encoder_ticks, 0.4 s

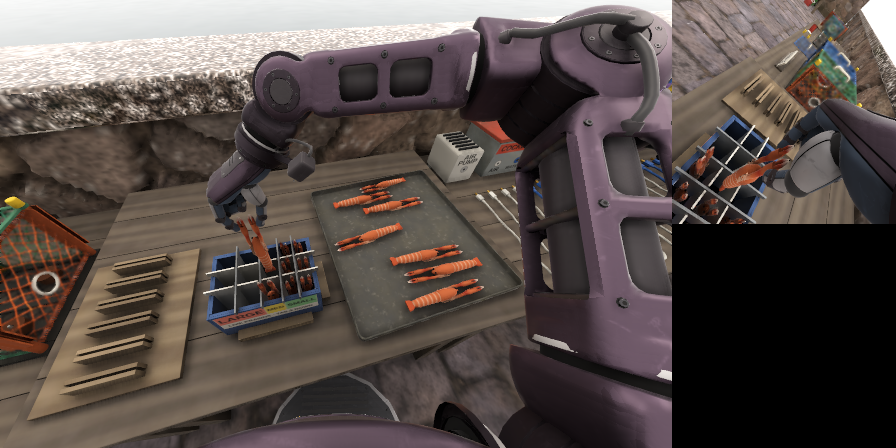R joints 117 16 -98 104 131 -49 -27, 358 130 254, 0 0 -100, -25 97 0, 12, tips 12 22 105, 13 58 106, 5 37 57, -8 35 51, -18 34 46. Torso joints 637. Base. Head -1 50. Camera 128 -3 521, 64 -2 -77, -3 -100 0
3376,2224,929,3226,3537,1485,1745,12,12,22,105,13,58,106,5,37,57,-8,35,51,-18,34,46,637,0,0,2048,2031,2617

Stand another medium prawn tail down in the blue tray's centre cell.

3340,2225,878,3270,3475,1561,1756,0,13,29,103,14,51,104,5,37,58,-8,35,51,-18,34,46,637,0,0,2048,2031,2617
